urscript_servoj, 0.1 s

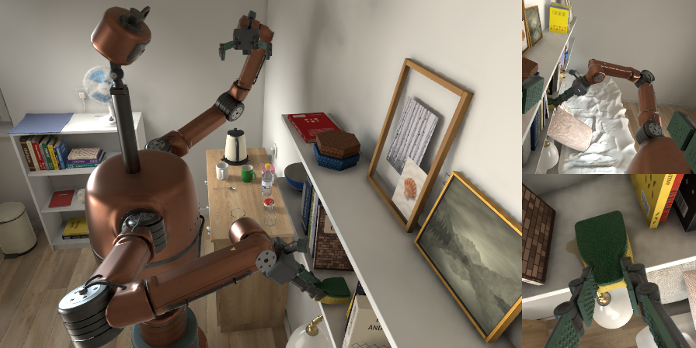R joints 94 120 -80 114 -80 58 19, 496 -469 38, 68 0 -73, 0 -100 -1, 30. L joints 95 55 -10 69 -42 90 -23, 376 138 481, -15 -98 -16, -99 16 -5, 138. Torso joints 569. Camera 231 -1099 802, 14 83 -53, 99 -15 3
servoj([1.6490, 2.0879, -1.3908, 1.9961, -1.4011, 1.0092, 0.3262]) # right
rq_move(199) # right
servoj([1.6523, 0.9519, -0.1765, 1.2096, -0.7247, 1.5745, -0.3929]) # left
rq_move(0) # left
set_torso([0.569])

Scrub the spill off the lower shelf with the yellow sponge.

servoj([1.6213, 2.0131, -1.4022, 1.9475, -1.4431, 0.9708, 0.3549]) # right
rq_move(203) # right
servoj([1.6529, 0.9484, -0.1795, 1.2019, -0.7257, 1.5774, -0.3984]) # left
